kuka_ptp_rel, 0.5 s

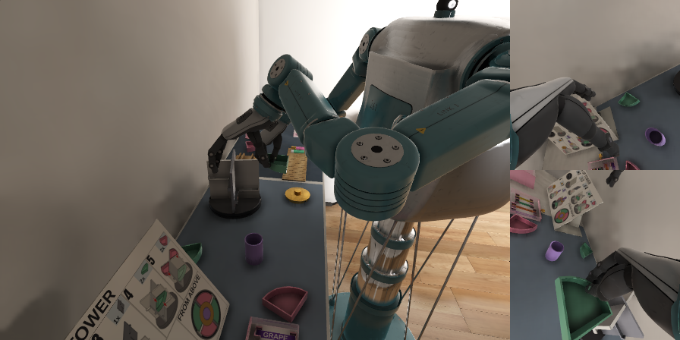R joints 12 34 -27 133 27 -84 19, 374 -162 1034, 0 0 -100, 90 44 0, 0, tips 15 39 124, 24 52 125, 6 53 125. L joints 74 25 -72 113 41 -98 76, 469 61 1152, 0 0 -100, -100 0 0, 96, tips 15 12 123, 23 -106 124, 6 -106 125. Torso joints 461. Base. Camera 478 638 1465, -6 -87 -49, -100 8 -2

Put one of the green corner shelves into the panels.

R: PTP_REL {A1 12.29, A2 -4.04, A3 5.44, A4 -8.69, A5 -5.37, A6 -13.57, A7 12.67}
R: GRIP(0.5)
R: SET_thumb({thumb_x 1.0, thumb_y 0.5, thumb_z -0.3})
